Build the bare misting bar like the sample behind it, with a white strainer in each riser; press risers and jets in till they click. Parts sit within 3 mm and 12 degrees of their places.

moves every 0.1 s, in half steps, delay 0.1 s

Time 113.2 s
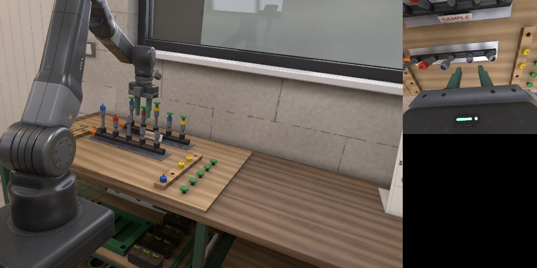C520 R454590525500600500591500459039e425480453

R595524452
R593528453
R591530454
R589534454
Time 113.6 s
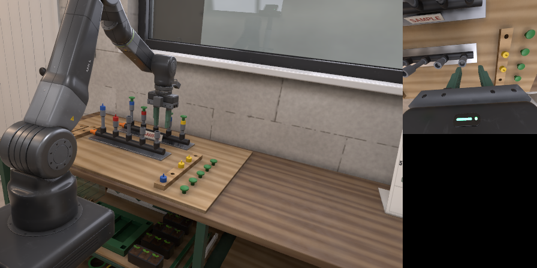C520 R475595515500600500591500459039e434481452

R587540455
R586548458
R577550462
R561550468
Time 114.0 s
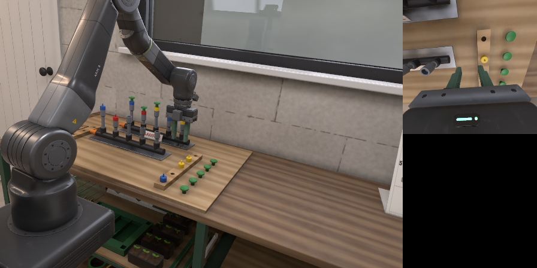C520 R494605506500600500591500459039e445485454

R542542476
R526530485
R512516493
hold
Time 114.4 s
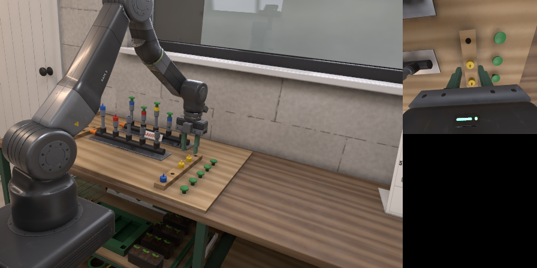C520 R502613502500600500591500459039e453489457

hold
hold
R499498498
hold
R497498499
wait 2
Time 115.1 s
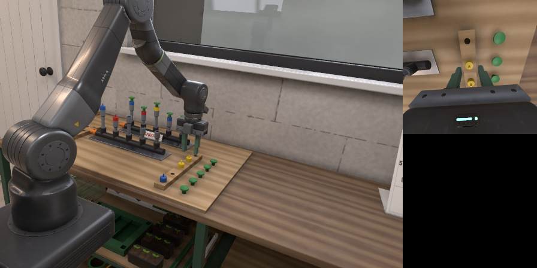C520 R502613502500600500591500459039e453490457

hold
R497512499
R497526499
R497534499
